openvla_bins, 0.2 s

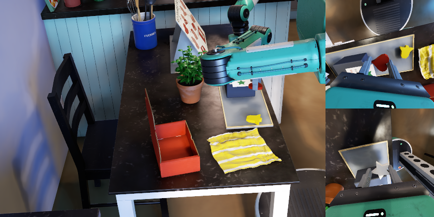R 363 -213 1951, 21 90 38, 98 -19 -11, 50. L 375 -99 1770, 8 82 56, -39 54 -74, 48. Base. Camera 1043, -8 -83 -56

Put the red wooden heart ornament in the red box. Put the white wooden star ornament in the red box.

109 124 105 125 128 126 92 101 134 107 127 117 121 89 128 128 128
